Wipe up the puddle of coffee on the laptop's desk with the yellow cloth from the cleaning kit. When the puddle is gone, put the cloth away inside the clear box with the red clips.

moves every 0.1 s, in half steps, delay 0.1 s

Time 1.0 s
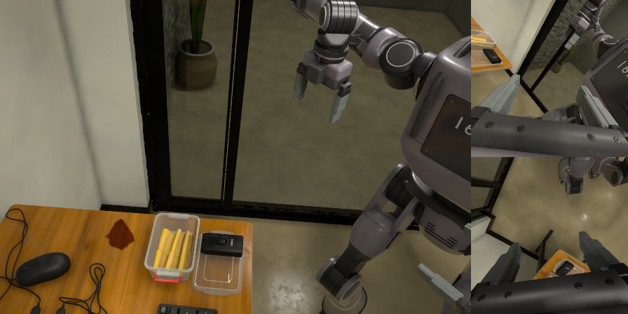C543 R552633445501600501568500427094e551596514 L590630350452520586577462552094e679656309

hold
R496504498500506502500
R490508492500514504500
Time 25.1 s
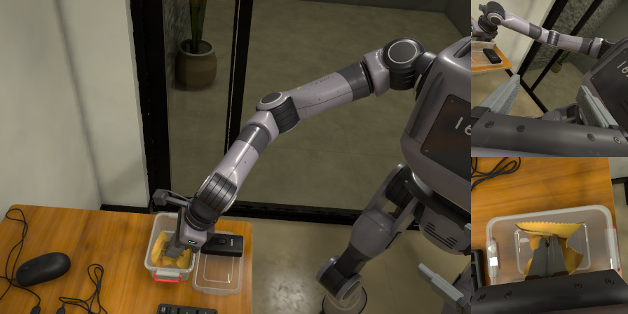C543 R475695385457590499497500600005e531641449 L590630350452520586577462552094e679656309

R500500500500500498535
R500498500
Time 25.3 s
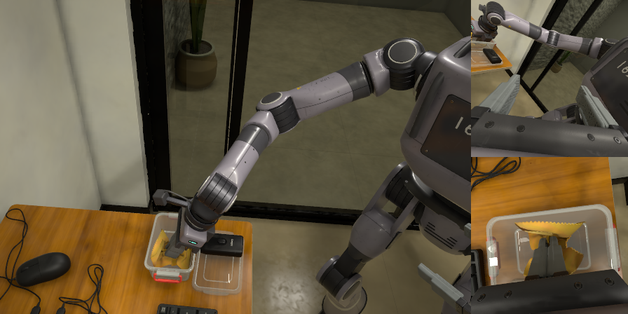C543 R475695385457591499497500600005e531641449 L590630350452520586577462552094e679656309

R500496500
hold
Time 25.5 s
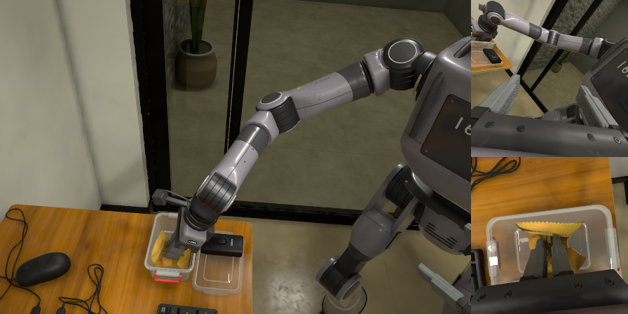C543 R475694385458591499497500600029e531641449 L590630350452520586577462552094e679656309

R498496500
R500494500
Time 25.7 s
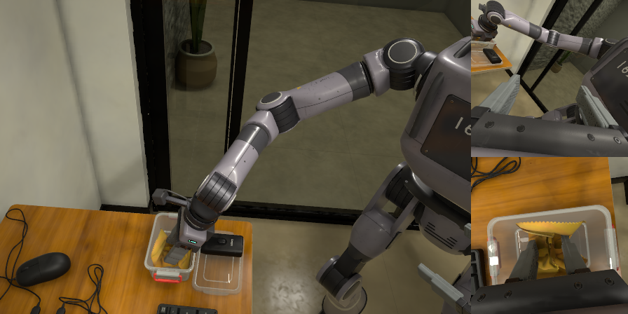C543 R475694385458591499497500600040e531640449 L590630350452520586577462552094e679656309

R502488500
R502478500
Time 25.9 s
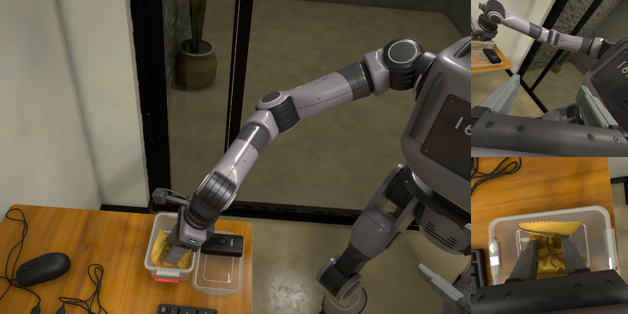C543 R475693385458591499497500600040e531640449 L590630350452520586577462552094e679656309

R504458500
R508440502500500500503
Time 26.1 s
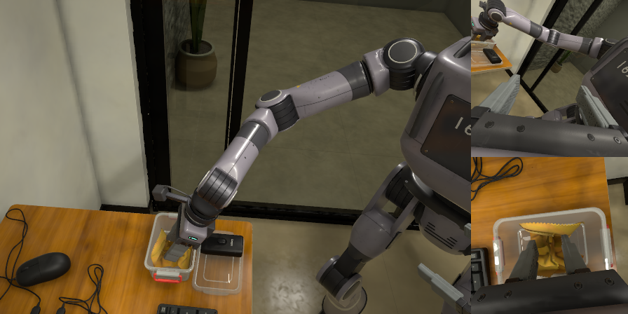C543 R475690385458591499497500600040e530640450 L590630350452520586577462552094e679656309

R514430503
R522428507500500500517
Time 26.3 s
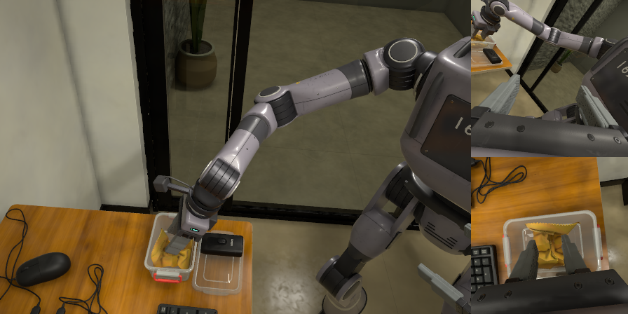C543 R476683385458591499497500600040e529638451 L590630350452520586577462552094e679656309

R536424509
R546424514500502498510
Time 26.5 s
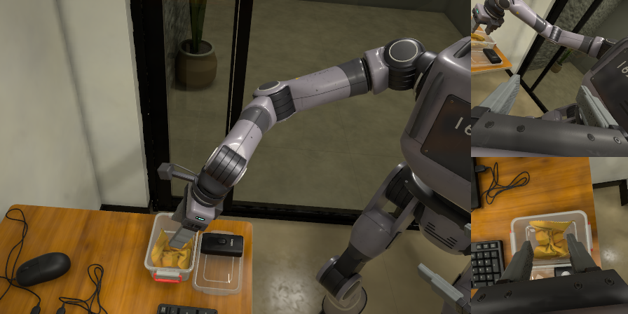C543 R479675386458591499497500600057e528635452 L590630350452520586577462552094e679656309

R546430512
R542440512500500500504
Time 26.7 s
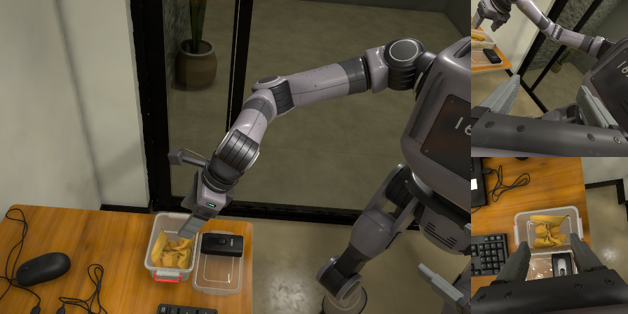C543 R484666387458591499498501600067e527633455 L590630350452520586577462552094e679656309

R530458509
R518476507e494482506
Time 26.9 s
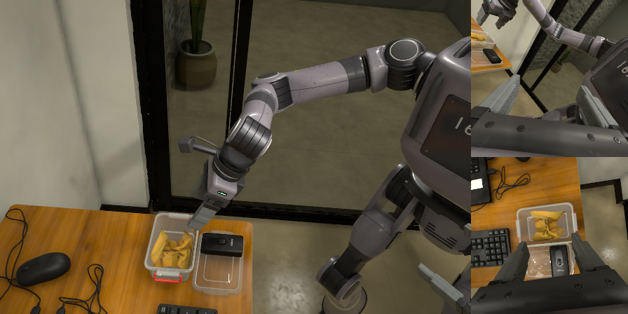C543 R488660389458591498497501600071e527631456 L590630350452520586577462552094e679656309

R508492502
R502498500
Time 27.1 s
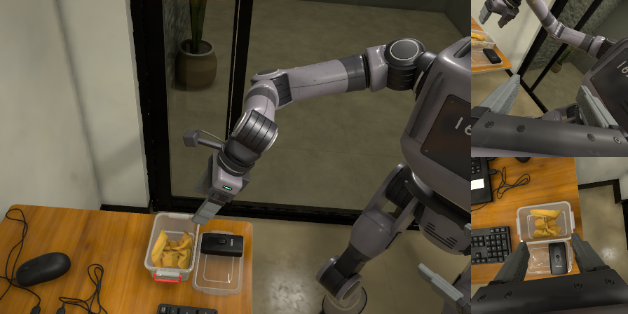C543 R490659389458591498498501600071e526630457 L590630350452520586577462552094e679656309

hold
hold
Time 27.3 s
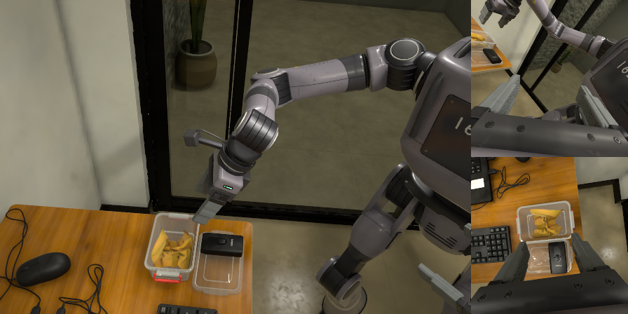C543 R490658389458591498498501600071e526629457 L590630350452520586577462552094e679656309

hold
hold
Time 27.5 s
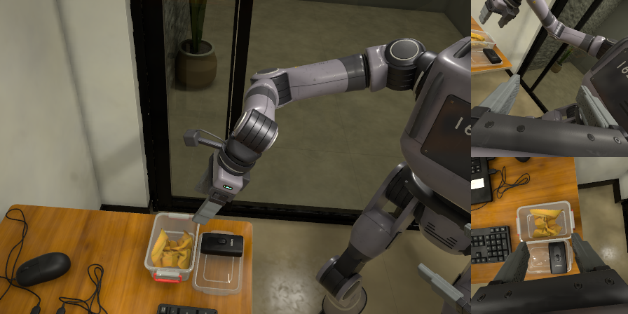C543 R490658389458591499498501600071e526629457 L590630350452520586577462552094e679656309

hold
hold
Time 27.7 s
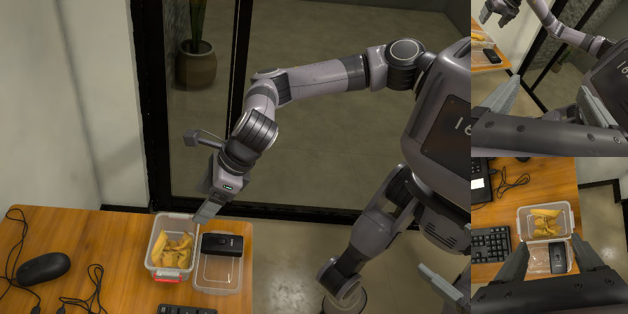C543 R490658389458591499498501600071e526629457 L590630350452520586577462552094e679656309

hold
hold
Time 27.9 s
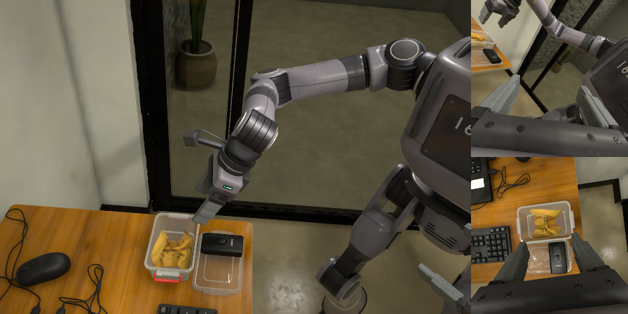C543 R490658389458591499498501600071e526629457 L590630350452520586577462552094e679656309

hold
hold
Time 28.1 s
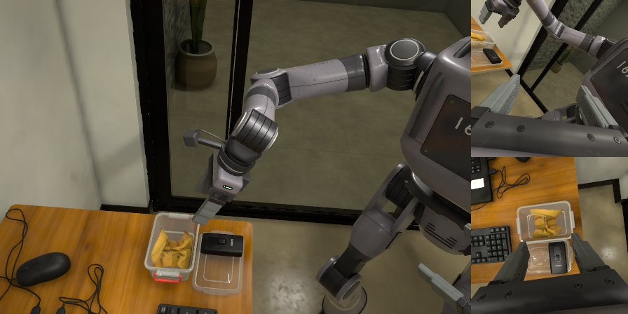C543 R490659389458591499498501600071e526629457 L590630350452520586577462552094e679656309

hold
hold
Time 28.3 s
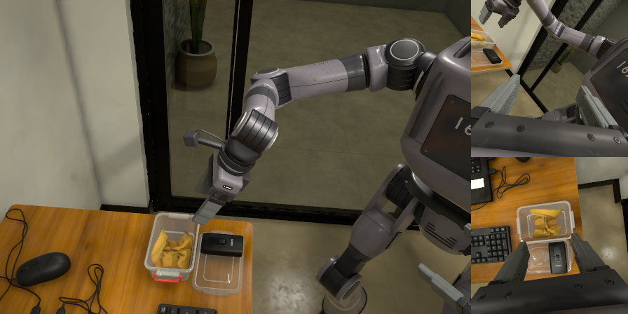C543 R490659389458591498498501600071e526629457 L590630350452520586577462552094e679656309

hold
hold
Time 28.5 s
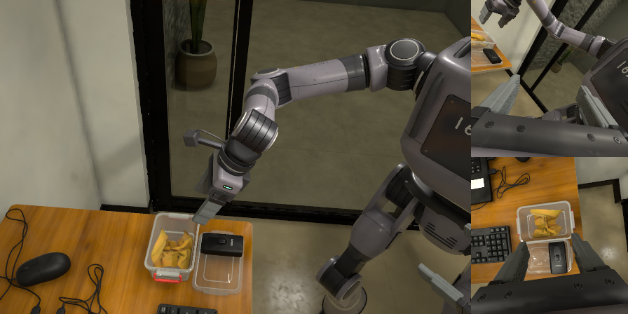C543 R490659389458591498498501600071e526629457 L590630350452520586577462552094e679656309

done
